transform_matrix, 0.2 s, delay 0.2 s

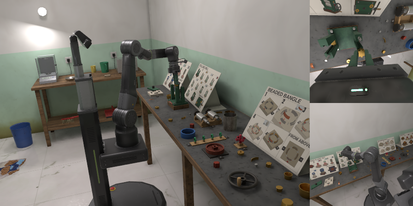R 471 206 195, 1 -23 -97, 3 -97 23, 20. Base. Camera -61 -1618 688, 19 93 -32, 97 -22 -8
matrix: 0.999 0.031 0.007 0.471 0.032 -0.974 -0.226 0.206 0.000 0.226 -0.974 0.195; gripper: 0.020
base: 0.000 0.000 0.000

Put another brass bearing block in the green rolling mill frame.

matrix: 0.999 0.031 0.006 0.469 0.032 -0.970 -0.243 0.206 -0.002 0.243 -0.970 0.183; gripper: 0.033
